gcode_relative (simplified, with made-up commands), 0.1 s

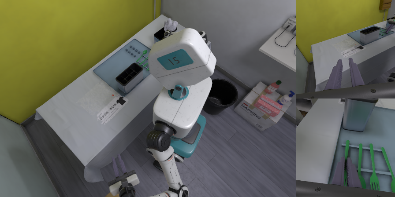R 427 -435 781, 16 66 -73, 97 -23 0, 7. L 206 399 1047, 73 -53 -44, -59 -81 0, 20. Base. Camera -19 447 1990, 24 -40 -88, -88 -48 -1

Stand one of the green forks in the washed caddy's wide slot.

T1 G91 G1 X0.0 Y0.1 Z7.0 A-0.5 B0.0 C0.0 S5.0
